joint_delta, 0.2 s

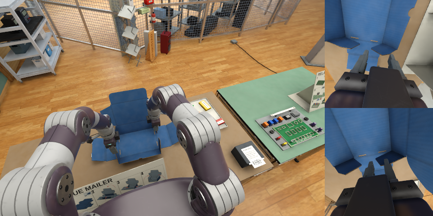R joints -8 53 34 60 -1 32 -79, 520 -128 96, 2 0 -100, 100 -5 2, 31. L joints -9 28 61 60 0 33 -84, 444 124 126, -4 0 -100, -100 5 4, 59. Torso joints 934. Base. Camera 9 -21 905, 61 -19 -77, -29 -96 0

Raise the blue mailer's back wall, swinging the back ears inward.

R503532490477510512486501 L501507496494500504499500 T499 B500500500
